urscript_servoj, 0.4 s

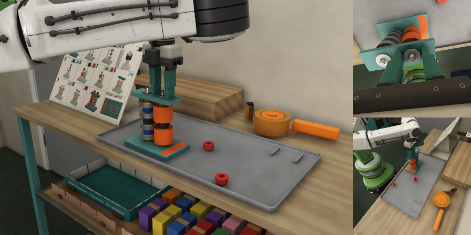R joints 42 97 -90 104 -83 88 51, 761 81 174, 0 0 -100, 17 -98 0, 37. Torso joints 404. Camera 248 -585 432, 60 71 -37, 76 -64 0
servoj([0.7407, 1.6996, -1.5700, 1.8117, -1.4446, 1.5392, 0.8952])
rq_move(155)
set_torso([0.404])

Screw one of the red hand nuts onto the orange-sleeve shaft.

servoj([0.7608, 1.7207, -1.5245, 1.7082, -1.4152, 1.5933, 0.5326])
